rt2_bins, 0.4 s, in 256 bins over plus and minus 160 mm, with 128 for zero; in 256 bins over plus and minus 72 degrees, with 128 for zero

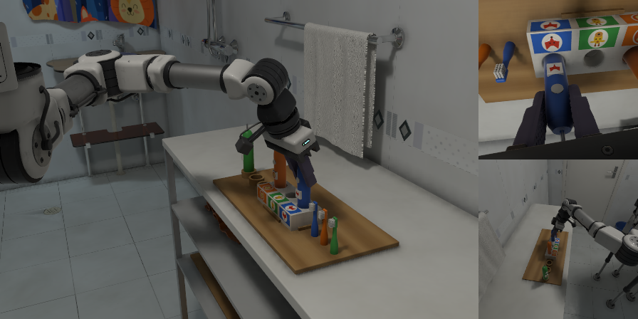R 738 -139 110, 39 -9 -92, 22 98 0, 25. Camera 16 -715 507, 64 68 -36, 71 -70 -4

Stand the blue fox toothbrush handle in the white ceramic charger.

0 128 129 127 128 129 128 170
